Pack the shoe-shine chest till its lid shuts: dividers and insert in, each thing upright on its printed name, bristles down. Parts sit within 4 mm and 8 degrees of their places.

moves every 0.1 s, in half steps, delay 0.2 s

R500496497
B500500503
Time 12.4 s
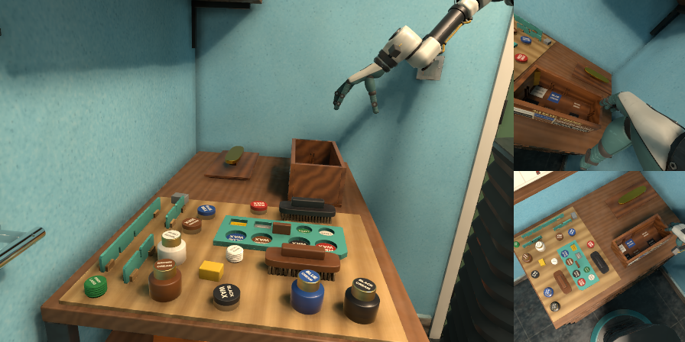C520 R579545520500600500407500536096t515488623i521606624m504606625r487607622l472604602e668449520

B501501510
B502503519
B504505528
B505506537
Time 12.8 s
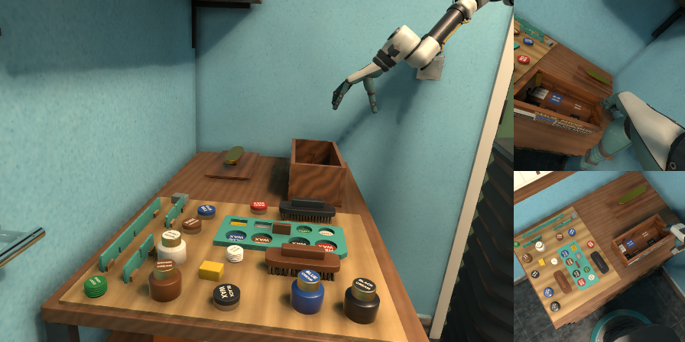C520 R577544518500600500406500534096t515488623i521606624m504606625r487607622l472604602e666449520

B505508546
B506509555
B507510561
R500498497 B508511567
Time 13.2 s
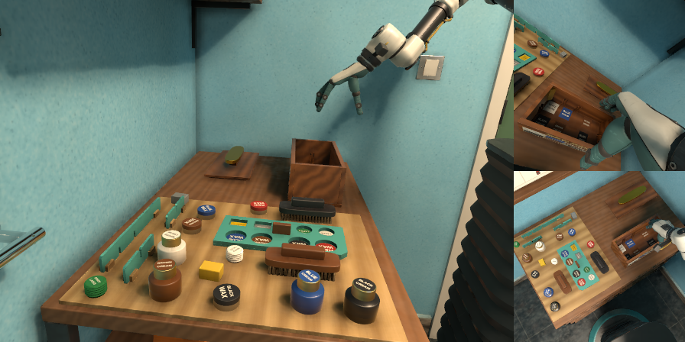C520 R560545504500600500403500523096t515488623i521606624m504606625r487607622l472604602e651449518

B508511572
B508512575
B509513578
B509513580
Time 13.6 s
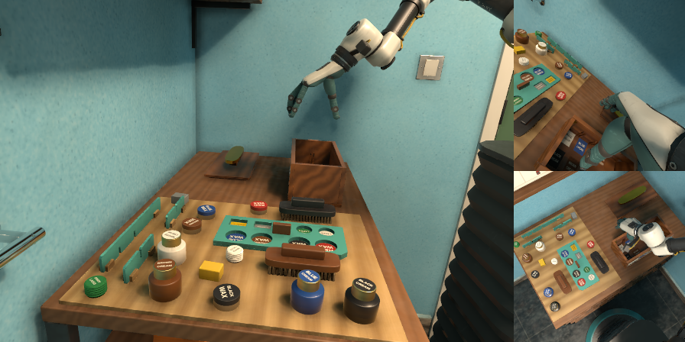C520 R537545477500600500400500502096t515488623i521606624m504606625r487607622l472604602e624449510

B509513581
B509513579
B509513577
B508512573
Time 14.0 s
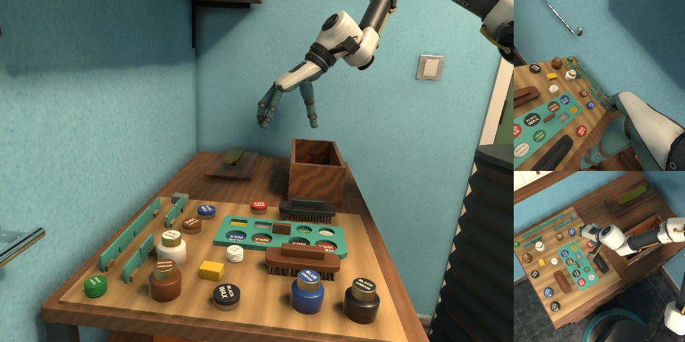C520 R518545440500600500403500477096t515488623i521606624m504606625r487607622l472604602e595449493

B508511569
B507510564
B506509557
B506508551
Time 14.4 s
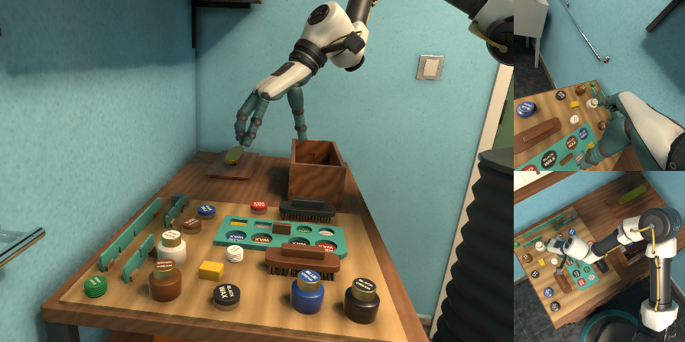C520 R509545403500600500410500457096t515488623i521606624m504606625r487607622l472604602e572449471

B505507542
B504506533
B503504524
B502502515
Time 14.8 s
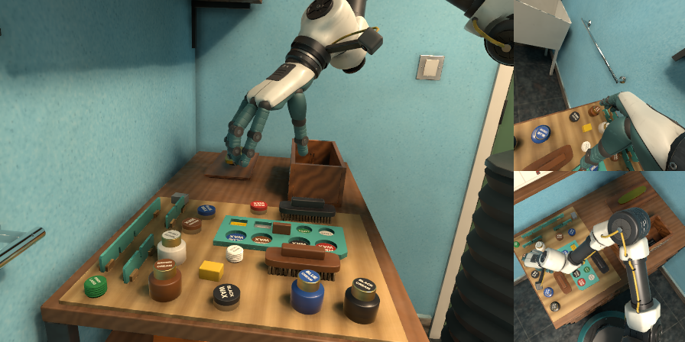C520 R508545379500600500417501444096t515488623i521606624m504606625r487607622l472604602e559449454

hold
hold
hold
hold
